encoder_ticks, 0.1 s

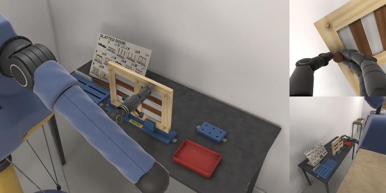R joints 0 67 -63 136 70 -20 -125, 590 -359 301, 100 0 0, 0 51 -86, 23, tips 0 -24 176, 15 20 178, -15 23 178. Torso joints 812. Base. Camera -453 -1115 1331, 62 46 -64, 60 -80 0
2052,2807,1335,3597,2846,1824,622,23,0,-24,176,15,20,178,-15,23,178,812,0,0,2048

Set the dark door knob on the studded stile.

2045,2796,1346,3596,2850,1818,826,8,0,-12,172,15,13,176,-15,11,174,813,0,0,2048
